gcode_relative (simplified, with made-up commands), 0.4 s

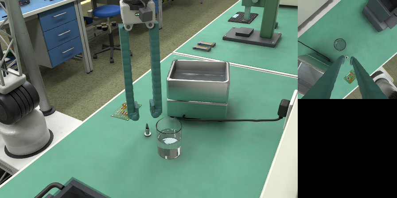R 660 63 98, 0 -1 -100, -74 -67 1, 34. Camera 1051 -475 566, -48 69 -55, 84 54 -6

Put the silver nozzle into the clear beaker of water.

G91 G1 X-0.4 Y0.0 Z-3.7
